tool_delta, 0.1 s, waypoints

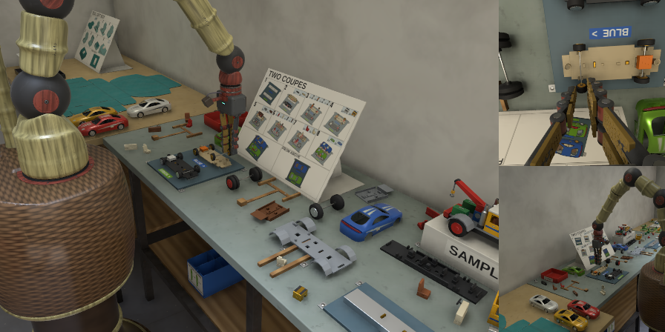R -53 587 1277, 0 100 0, -58 0 82, 17. Base. Camera 647, 0 46 89, 100 -1 0

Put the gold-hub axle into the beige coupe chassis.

R500497500500500500497 B500500500
